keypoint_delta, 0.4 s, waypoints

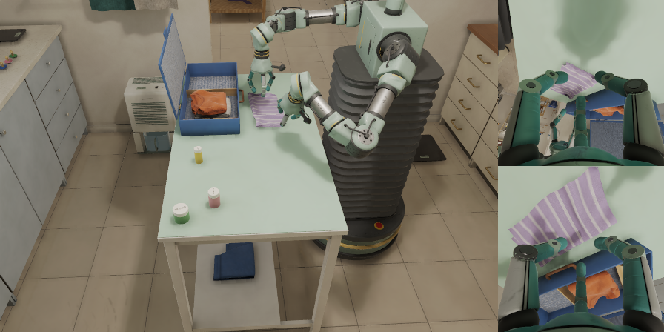R 50 889 1500, 1 100 -9, -80 -4 -60, 49, tips 0 -33 147, 28 16 146, -28 16 147. L 142 903 1320, -15 88 46, -41 36 -83, 47, tips 0 33 147, 27 -15 147, -26 -15 147. Base. Camera 1855, 0 66 75, 100 1 0

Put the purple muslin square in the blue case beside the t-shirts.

R496508469473500538524502487t500500500i501500500m499500500 L504505471474508496504453559t500520500i519489500m481489500 B500500500
